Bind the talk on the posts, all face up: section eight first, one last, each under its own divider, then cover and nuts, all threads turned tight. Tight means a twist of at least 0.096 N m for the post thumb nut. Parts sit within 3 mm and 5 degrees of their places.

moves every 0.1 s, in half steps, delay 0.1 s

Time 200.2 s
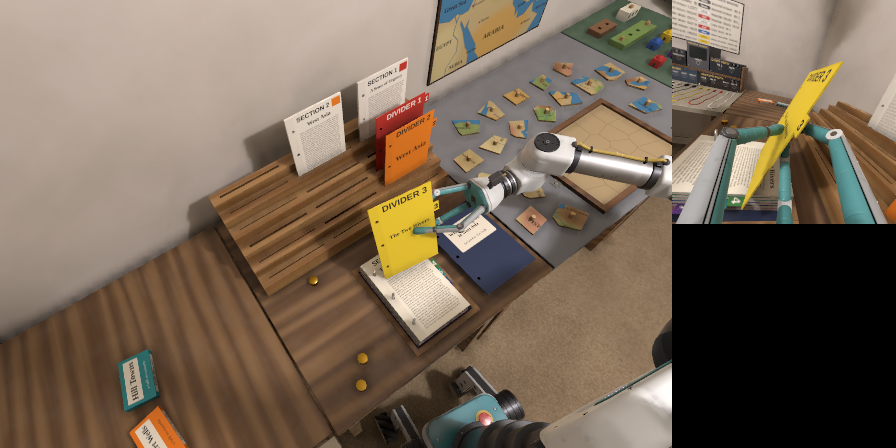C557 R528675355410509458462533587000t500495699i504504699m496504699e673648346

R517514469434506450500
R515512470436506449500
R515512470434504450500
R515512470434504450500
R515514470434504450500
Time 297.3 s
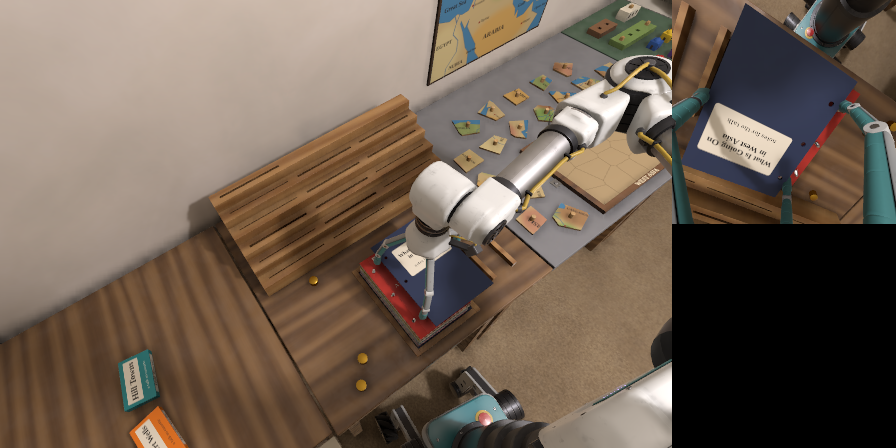C557 R527693336497600498417496445175t500384687i576551700m423551700e612612376

R463516473
R477520484499502503500
R491518492
R498516497
R499514498
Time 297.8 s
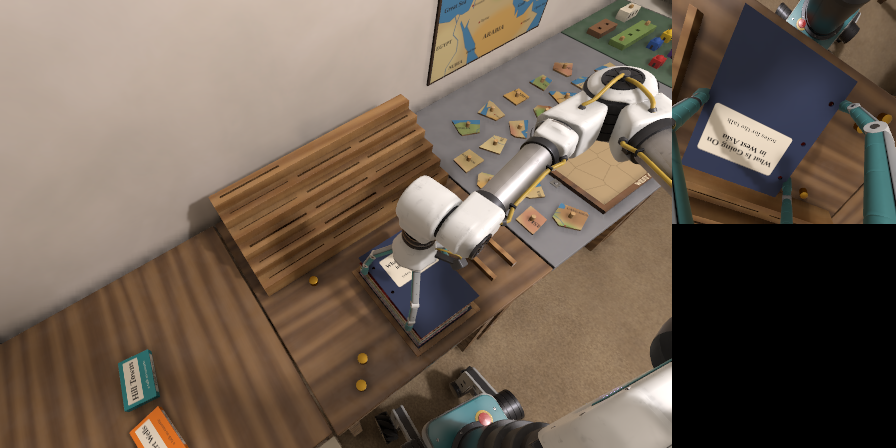C557 R521696332494600497416494446175t500384687i576551700m423551700e606615375

R499514498
R499514498
R499512498
hold
hold
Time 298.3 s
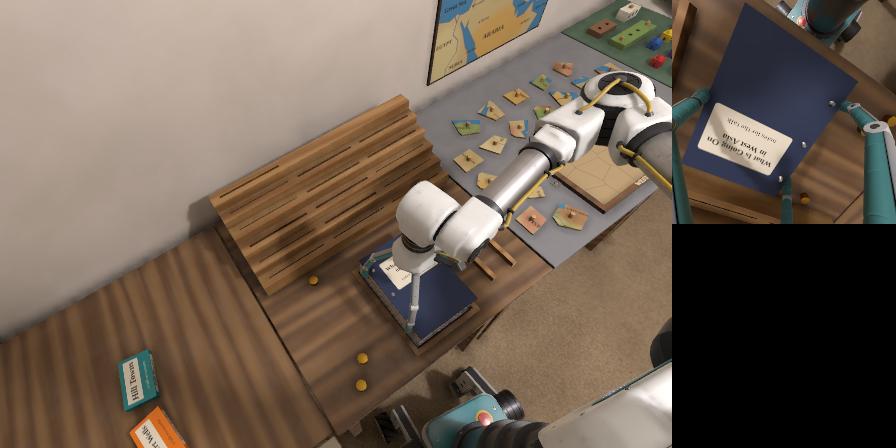C557 R521699332494600497416493446175t500384687i576551700m424551700e606618375

R501502497
hold
hold
R499498498
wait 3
R499498498500500500500
hold
hold
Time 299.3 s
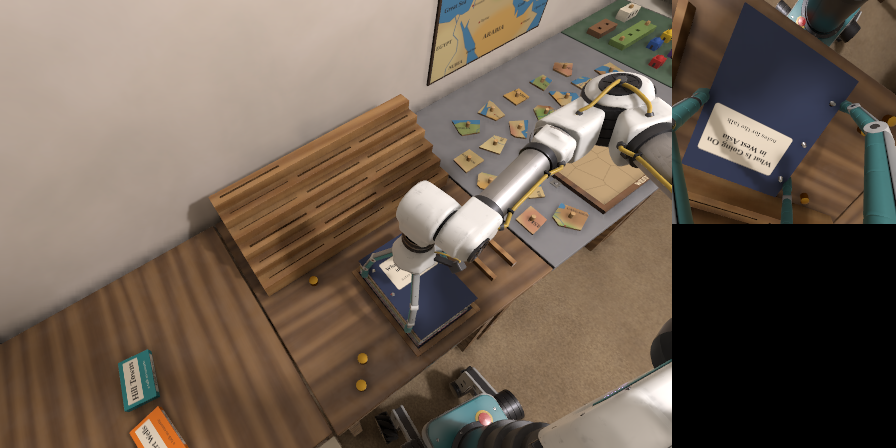C557 R521699332494600496416493446175t500384687i576551700m424551700e607618375

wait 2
Rt500507504i497495502m503494502
Rt500501500i500500501m500501500
Rt500499499i501500500m499501500
Rt500499499i501500500m498500500
Rt500498498i501500500m498500500
Rt500497499i502501500m498501500
Rt500493497i512504494m488504494
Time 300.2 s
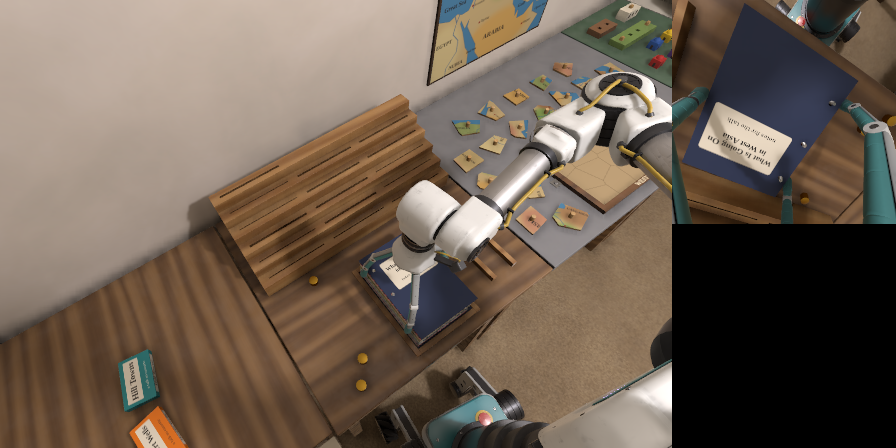C557 R521699332494600496416493446175t500381685i578552700m422553700e607618375

Ri521507485m479507486
Rt500497499i519506487m481505487
hold
R500488496t500501500i505501497
R500470496t500503501
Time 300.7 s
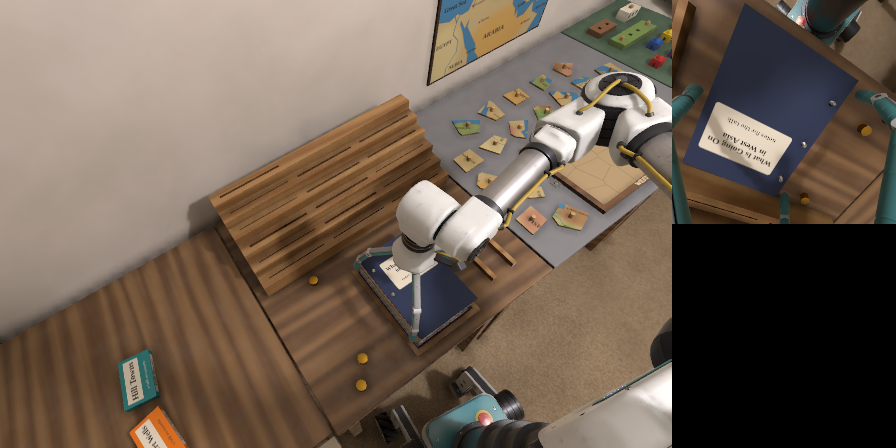C557 R521699332494600497416493446175t500374682i600559686m400559686e607618375

R500450496t500504501
R499438498t500504502
R499446498t500504502
R499464498t500503501
hold
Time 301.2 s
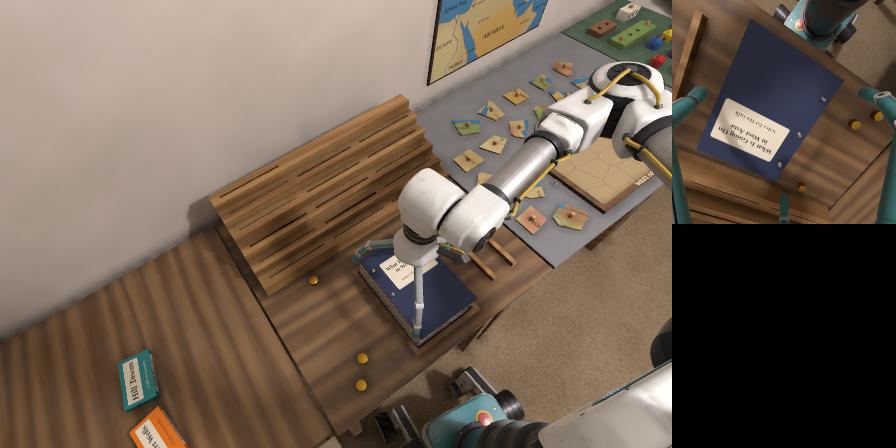C557 R521691332494600497416493446175t500381685i602559685m399559685e607613375

hold
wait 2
Rt500501501i499499501m500499501
Rt500506505i495497505m505497505
Rt500513510i488493510m511493510
Rt500517511i485491512m515491512
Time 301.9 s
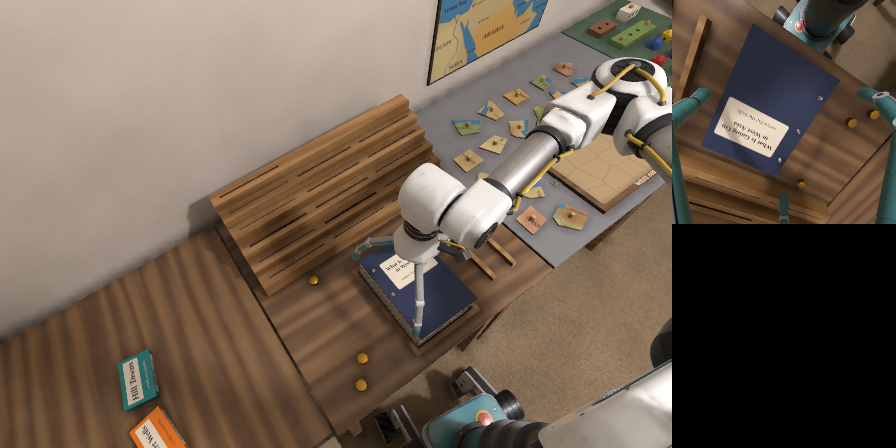C557 R521689332494600497416493446175t500385687i600558687m400558687e607612375

Rt500514508i487492509m513492509
hold
hold
hold
hold
R479498500502494499500t500506500i494497500m505497500
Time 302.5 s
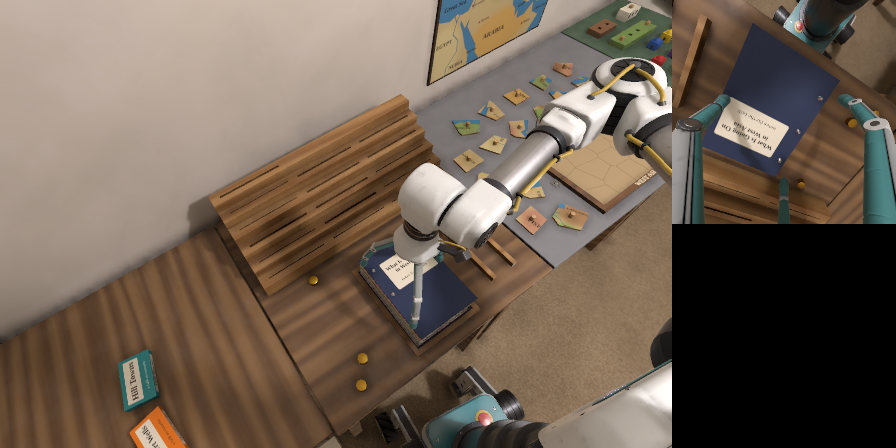C557 R521689332494600497416493446175t500404699i584548699m416548699e607612375

R456496507503488498500t500512500i489494500m510494500
R417494516504478495500t500512500i489494500m510494500
R388492521504472495500t500512500i489494500m510495500
R367490526504466495500t500512500i489494500m510495500
R358490527504464495500t500512500i489494500m510495500
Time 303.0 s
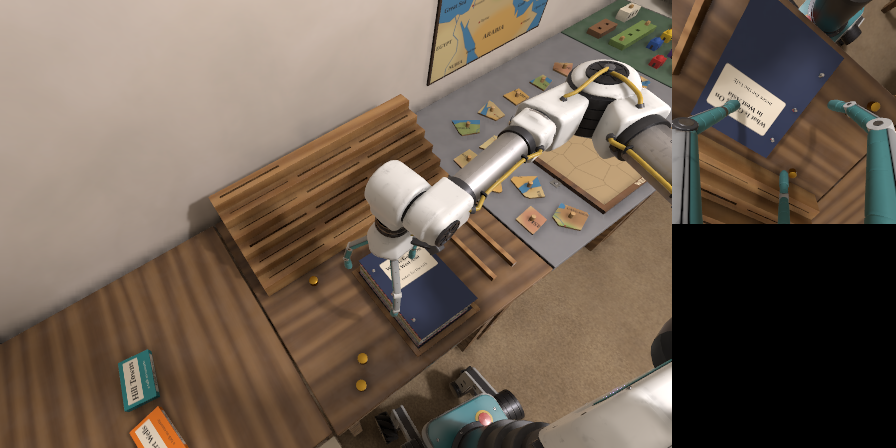C557 R507688335497600498424496435145t500421700i568539699m431540700e596611374

R357496528504464495500t500512500i489494500m510494500e376488454
R359506528505462497500t500512500i489494500m510494500
R370532527503462498500t500512500i489494500m510494500
R384556523504464500500t500512500i489493500m510494500
R409564518503470501500t500512500i489493500m510494500
